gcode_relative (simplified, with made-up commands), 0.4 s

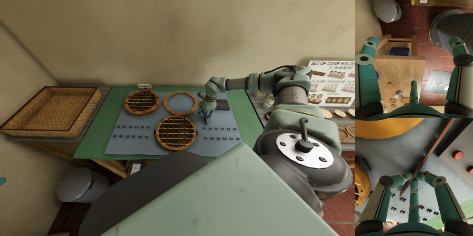R 416 -444 31, 0 0 -100, -44 -90 0, 7, tips 0 -13 148, 10 6 147, -8 6 148. L 358 401 317, 0 0 -100, 0 -100 0, 142, tips 0 82 147, 71 -41 147, -71 -41 147. Base. Head -30 53. Camera 89 -38 644, 52 -31 -80, -51 -86 0

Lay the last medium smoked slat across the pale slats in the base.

T1 G91 G1 X0.0 Y0.0 Z0.0 A0.0 B0.0 C0.0 S0.0
T1 M100 (thumb) 0.0 17.8 -7.7
T1 M100 (index) -19.4 -11.0 -11.0
T1 M100 (middle) 13.8 -8.7 -11.8
